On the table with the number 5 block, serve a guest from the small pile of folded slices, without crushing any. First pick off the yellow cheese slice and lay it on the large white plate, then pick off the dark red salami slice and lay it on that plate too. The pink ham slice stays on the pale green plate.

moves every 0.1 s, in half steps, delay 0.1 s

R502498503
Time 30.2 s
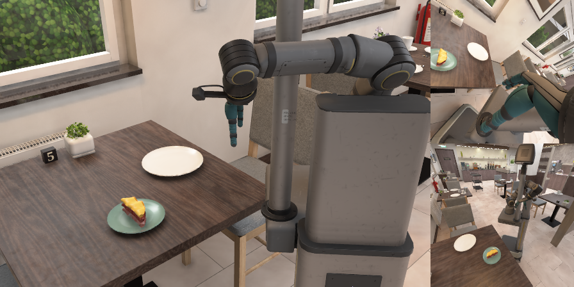C527 R506603462500600500509500600081t513490603i518589604m503590605e581565458

R508482494498492501500t500506501i500494501m500494500
R516458478495480504500t500511501i500489501m500488500
R527432463493466508500t500511501i500488501m500488500
R537414453493458510500t500509500m500493500
R545408450494454512500t500512501i500493501m500497500
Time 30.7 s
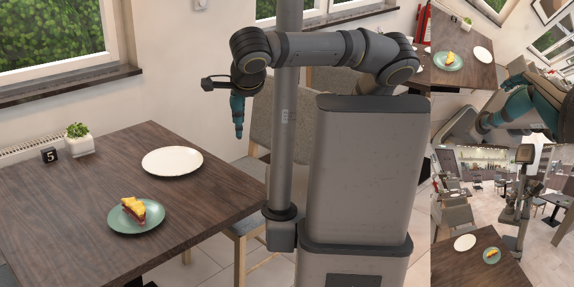C527 R508596457498600498497502600065t513500605i518577606m503578605e584564461

R551406451495452514500t500501500i500499500m500498500
R556408454496452515500t500506500i500498500m500497500
R562410457500452517500t501520497i500488499m500492499
R569412462501454519500t500500499i500501499m500498500
R576416464505456521500t500504500i500496500m500496500
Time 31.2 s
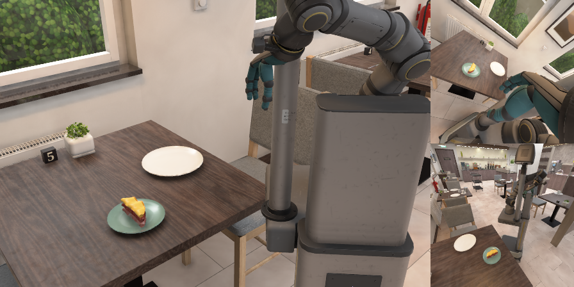C527 R519577447489599493463502593042t513516604i518568606m503572605e594564467

R583420471507456522500t499489501i500506500m500502501
R589424477509456523500t500493500m500501500e558514535
R601430488511456522500e561518542
R610436501513458521500e564522550
R616448526516460518500e570530558
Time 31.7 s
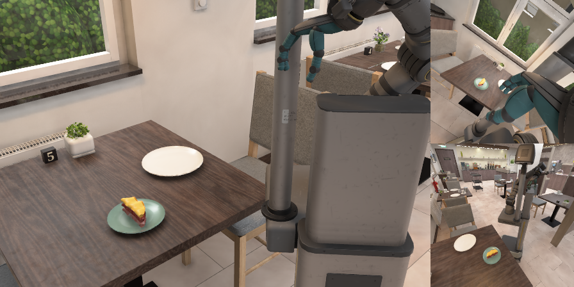C527 R536561441475597492436489576054t513506604i518573606m503573605e607566473

R616458554517464513500e572534571
R603474586515468507500e566536583
R582486611513472498500e555536591
R546502630509474488500e538532596
R509512640507476482500e520522595
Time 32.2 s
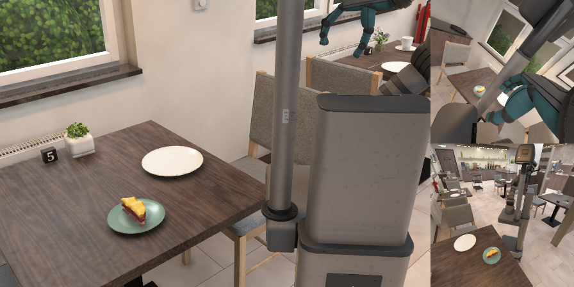C527 R557555455470595495420478556055t513506604i518573606m503573605e621573488

R472522637505476476500e505512588
R443530631504476475500e492504580
R423538621504476475500e484498569
R412546614505476476500e478496561
R408550607506478481500e473494552
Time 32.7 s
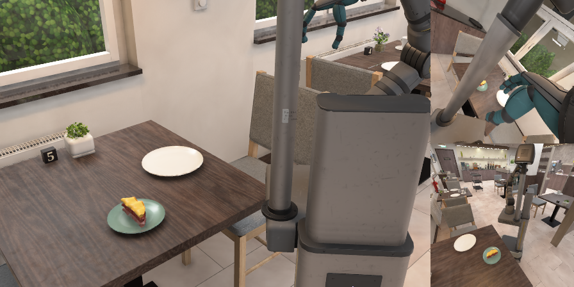C527 R551560482487599493409490540055t513506604i518573606m503573605e622576506

R404554603507478482500e472492546
R403558598507480485500e470488540
R400562593508480487500e465484533
R398566585511480487500e461480528
R394572575513480488500e452474523
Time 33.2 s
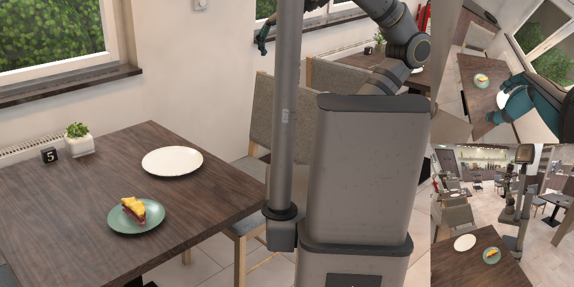C527 R531571502500600496403501525055t513506604i518573606m503573605e616574516

R392578562516478488500e446468515
R389582552519478489500e439464508
R388586540520476490500e431462501
R387588536521476492500e425460496
R389592527520476493500e420460489
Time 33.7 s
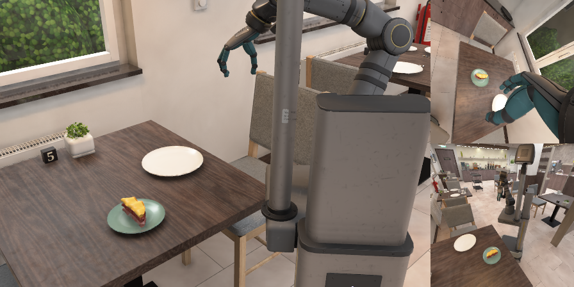C527 R509587514509599508401508509055t513506604i518573606m503573605e605568520

R391594523521476495500e417460482
R391596518519476496500e412462468
R393598514520474497500e406460443
R395602510519472499500e397460414
R399604507518472501500e388466388
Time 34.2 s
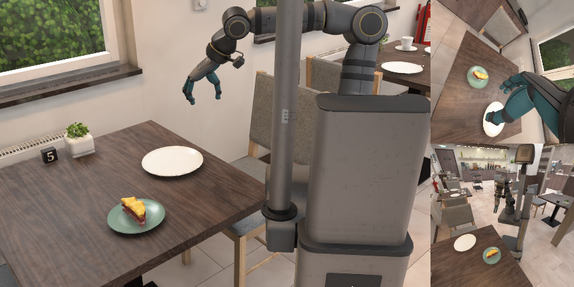C527 R486607518511597523401514492055t513506604i518573606m503573605e587560515

R400604506517472503500
R402604508516472505500e366502368
R403606507516470508500e367522389
R406610507514470509500
R409618505513470511500
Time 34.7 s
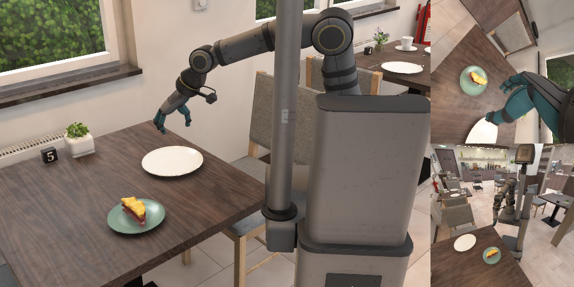C527 R463630519503593537406514470055t513506604i518573606m503573605e556558488

R411620501511470512500
R416622497508470514500
R420624492506468515500
R421624491506468518500e416558569
R425626488507468520500e423566598
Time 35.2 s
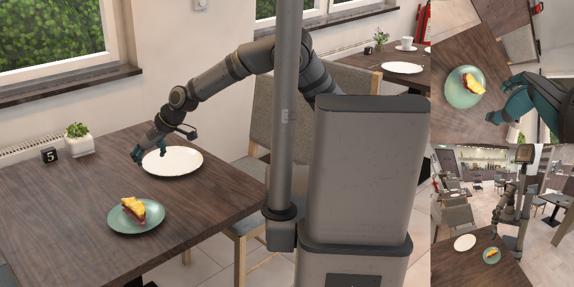C527 R446652518488590542413510453055t513506604i518573606m503573605e539566489

R436610490505474521500e440568618
R457592492503480515500e463566639
R469564495499486513500e488570653
R475544496498488511500e498574643
R477520502498494511500e504560604
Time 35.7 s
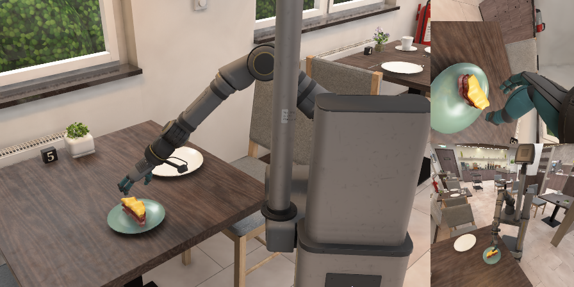C527 R435673515472586542421504439055t513506604i518573606m503573605e528579511

R485504503e504536556
Re502516523
Re502506509
Re500502503
R503500500498500501500e500502500
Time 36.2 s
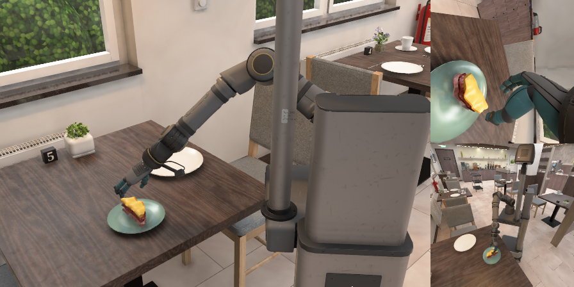C527 R432675516467585542422501437055t513506604i518573606m503573605e528586524

hold
hold
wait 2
R501498502
R501502502
R504532502500498500500
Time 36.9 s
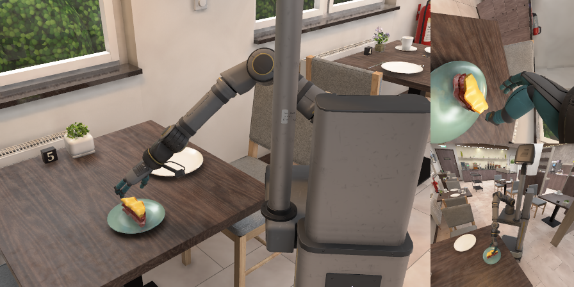C527 R432675516467585541422500437055t513506604i518573606m503573605e528587524

R507566502500496500500
R506580505
R504568505
R502540503
hold
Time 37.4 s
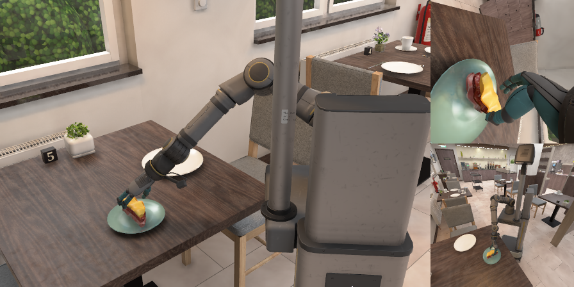C527 R432686516467585541423501436055t513506604i518573606m503573605e527597531

R503504500
hold
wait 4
R504496502
hold
hold
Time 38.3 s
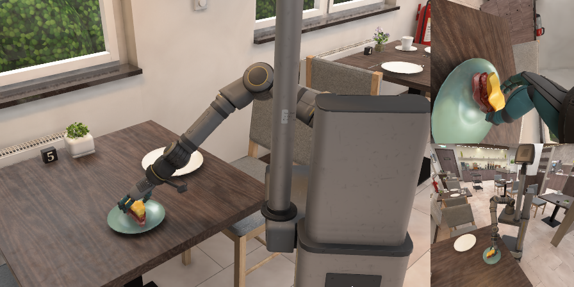C527 R432688516466585541423500436055t513506604i518573606m503573605e527599532

hold
hold
Rt500506500i500496500m500495500
hold
Rt500506500i500496500m500495500
Rt500505500i500496500m500495500
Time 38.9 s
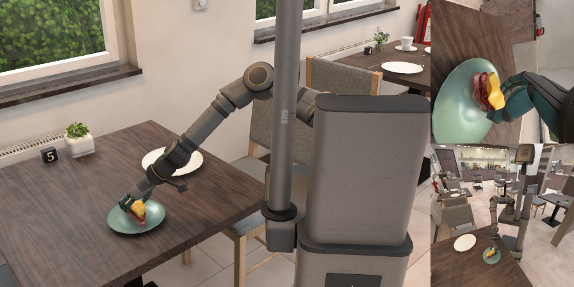C527 R433688516466585541423500436047t513510604i518570606m504569605e527599532

Rt500504500i500496500m500495500
Rt500504500i500495500m500495500
Rt500504500i500495500m500495500
Rt500499500i500495500m499500500
Ri500494500m500501500
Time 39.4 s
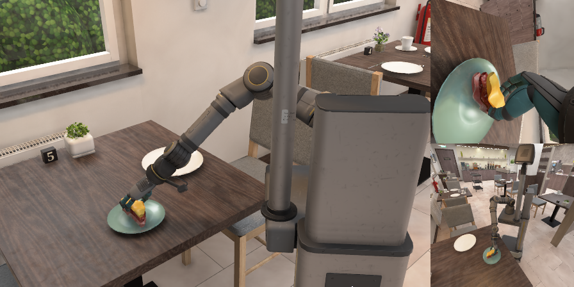C527 R433688516466585541423500436037t513514604i518564606m503563605e527599532

Rt500502500i500498500m500499500
Rt500505500m500498500
hold
Rt500506499i500498499m500498499
R500496500
R500490500t500504499
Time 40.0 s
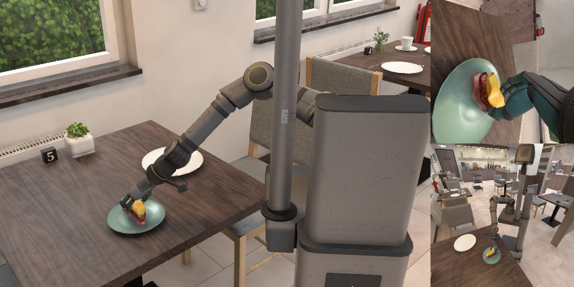C527 R433688516466585541423500436036t513515605i518563606m503563605e527599532

R501480502t500503500i500497500m500498500
R503468500
R504456502
R503456500
R501468502
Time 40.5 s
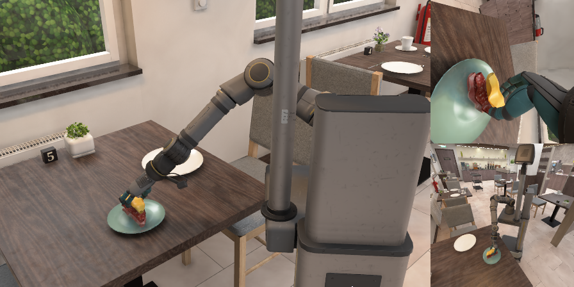C527 R433684516466585541423500436034t513515605i518562606m503562605e528595531

R501484502
hold
hold
hold
R507500530500502500500
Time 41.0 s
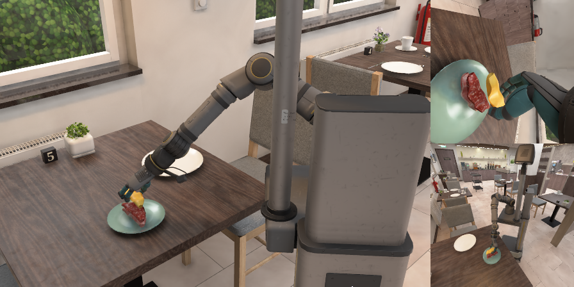C527 R432680516466585541423500436034t513515605i518561606m503562605e528591528

R511500559
R517500594500506500500
R520500615500506500500
R521502626500508500500
R521502631500506500500t501504500m500498500
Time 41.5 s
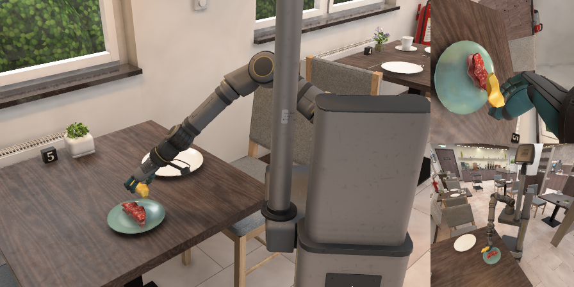C527 R435680531468585542422500438034t513515605i518561606m503562605e531591531

R523502629500508500500
R523504629500506500500e507512517
R523506629500508500500e502518516
R520506629501508502500e498524514
R520506629501508502500
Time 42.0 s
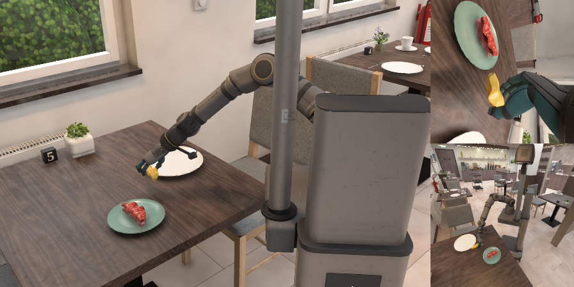C527 R439682558470585543419500442033t514516605i518561606m503561605e533593535

R522508628501506502500
R523510629500506500500t499504499
R522516625
R518536613
R515556591
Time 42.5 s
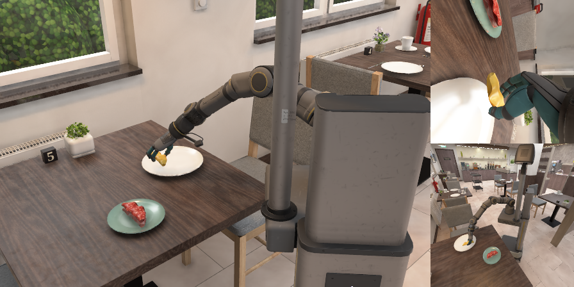C527 R443684584471585544416500445033t513516605i518561606m503561606e532602539

R511566559
R507560530
R504538509
hold
hold
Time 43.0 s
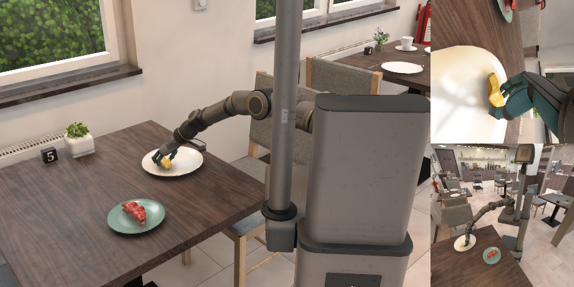C527 R445695594472585544416500445033t513516604i518561606m503561606e531620542

hold
hold
R500504500t500502500
R500510500t500501500i500499500m500499500
Rt500499500i500501500m500501500
R503504500t500499500i500502500m500502500
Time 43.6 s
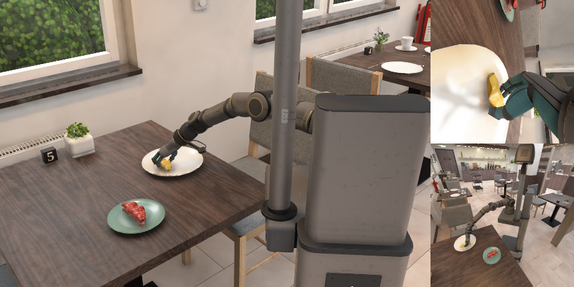C527 R445697594471585544416500446033t513516605i518561606m503561606e531621542

Rt500498500i500503500m500503500
R503498500t500498500i500504500m500503500
R502474499t500495500i500508500m500506500
R501444494t500491500i500514500m500509500
R497418475t500493500i500510500
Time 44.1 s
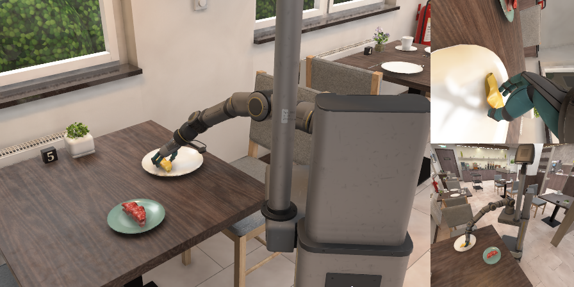C527 R445695594471585544416500446043t513512605i518567605m503567606e531621542

R495412449i500504500
R490434415500498500500e502396476
R487460391500496500500
R483484376500494500500i500499500
R483492371500494500500
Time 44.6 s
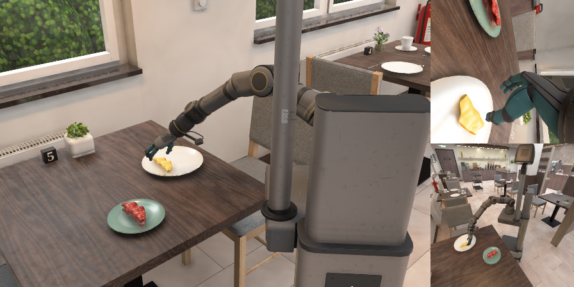C527 R443682580471585545417500445055t513506605i518574606m503573606e533601539

R483496371499492498500
R483496371
R483496371497492500500
R481494370498494501500
R483494371498492501500
